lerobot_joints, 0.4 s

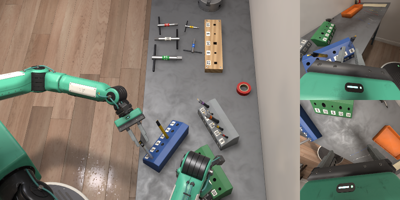R joints 44 73 -23 105 83 -115 24, 491 -514 238, 0 0 -100, 0 -100 0, 110. L joints 51 11 -65 87 -85 49 -66, 528 -204 99, -15 -90 -41, -92 28 -27, 30. Torso joints 612. Camera 104 -824 1573, 33 42 -84, 75 -66 -4
{"right_j1.pos": 44.1, "right_j2.pos": 72.8, "right_j3.pos": -22.6, "right_j4.pos": 105.5, "right_j5.pos": 83.3, "right_j6.pos": -114.9, "right_j7.pos": 23.7, "right_grip.pos": 100, "left_j1.pos": 51.1, "left_j2.pos": 10.8, "left_j3.pos": -65.4, "left_j4.pos": 87.4, "left_j5.pos": -85.5, "left_j6.pos": 49.4, "left_j7.pos": -66.4, "left_grip.pos": 27, "t1.pos": 612.4}

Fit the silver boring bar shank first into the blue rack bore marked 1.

{"right_j1.pos": 44.1, "right_j2.pos": 72.7, "right_j3.pos": -22.6, "right_j4.pos": 105.5, "right_j5.pos": 83.3, "right_j6.pos": -114.9, "right_j7.pos": 23.7, "right_grip.pos": 100, "left_j1.pos": 51.0, "left_j2.pos": 5.6, "left_j3.pos": -67.6, "left_j4.pos": 83.3, "left_j5.pos": -88.0, "left_j6.pos": 47.0, "left_j7.pos": -65.7, "left_grip.pos": 27, "t1.pos": 612.4}
